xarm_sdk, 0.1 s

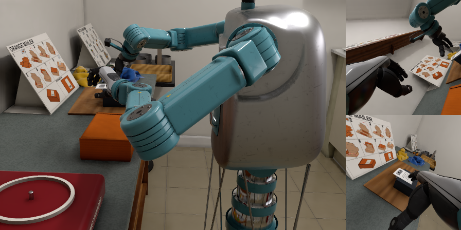R 537 -256 951, 32 11 -94, 23 -97 -3, 96, tips 15 -36 106, 21 130 107, 4 130 108. L 521 13 995, 68 -46 -57, -41 40 -82, 24, tips 15 -28 125, 21 -66 125, 4 -66 125. Base. Camera 157 1103 1317, 10 -94 -33, -99 -12 4
right.set_servo_cartesian([537.3, -256.3, 950.9, -177.9, -19.7, 12.3])
right.set_gripper_position(850)
right.move_thumb(15.5, -36.3, 106.1)
right.move_index(21.2, 130.1, 106.9)
right.move_middle(3.9, 130.2, 108.5)
left.set_servo_cartesian([520.9, 13.1, 994.7, -124.8, 4.8, -127.6])
left.set_gripper_position(209)
left.move_thumb(15.3, -27.7, 124.6)
left.move_index(21.2, -66.3, 125.3)
left.move_middle(4.1, -66.4, 124.9)
base.move(0.0, 0.0, 0.0)

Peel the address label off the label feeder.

right.set_servo_cartesian([537.2, -256.3, 950.9, -177.9, -19.7, 12.3])
right.move_thumb(15.5, -36.0, 106.3)
right.move_index(21.1, 130.1, 106.8)
right.move_middle(4.0, 130.9, 108.5)
left.set_servo_cartesian([500.3, 1.2, 1000.6, -120.7, 3.1, -129.8])
left.set_gripper_position(211)
left.move_thumb(15.5, -27.7, 124.6)
left.move_index(21.2, -66.5, 125.4)
left.move_middle(4.1, -66.5, 124.9)
base.move(0.0, -0.2, 0.0)
